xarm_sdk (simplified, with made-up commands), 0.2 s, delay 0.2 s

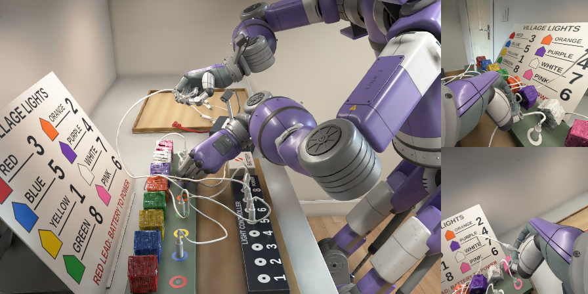R 505 -44 163, 48 66 -58, 81 -59 0, 0, tips 18 36 106, 19 55 107, 7 45 62, -11 43 55. L 512 115 58, 63 -22 -74, -44 -89 -11, 0, tips 22 -36 106, 19 -56 108, 7 -45 62, -10 -43 56. Base. Camera 464 893 465, -4 -92 -40, -100 5 -1
right.set_servo_cartesian([505.3, -43.8, 163.5, -179.6, -54.7, 53.7])
right.set_gripper_position(0)
right.move_thumb(18.2, 36.0, 105.6)
right.move_index(18.8, 54.8, 107.4)
right.move_middle(6.6, 45.4, 62.4)
right.move_ring(-10.6, 43.4, 55.4)
left.set_servo_cartesian([511.8, 114.6, 58.4, -171.5, -41.4, -31.7])
left.set_gripper_position(0)
left.move_thumb(22.2, -35.7, 105.7)
left.move_index(18.8, -55.6, 108.0)
left.move_middle(6.7, -45.0, 62.5)
left.move_ring(-9.9, -42.8, 55.5)
base.move(0.0, 0.0, 0.0)

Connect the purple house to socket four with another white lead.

right.set_servo_cartesian([506.1, -43.8, 163.2, -179.5, -54.7, 53.7])
right.move_thumb(20.4, 53.2, 96.7)
right.move_index(23.7, 36.0, 91.6)
right.move_middle(6.7, 45.4, 62.4)
right.move_ring(-10.6, 43.4, 55.3)
left.set_servo_cartesian([509.7, 113.8, 48.0, -172.0, -40.5, -31.5])
left.move_thumb(20.3, -56.4, 92.7)
left.move_index(23.4, -34.3, 92.6)
left.move_middle(6.7, -44.8, 63.1)
left.move_ring(-9.9, -42.4, 55.7)
base.move(0.0, -0.2, 0.0)
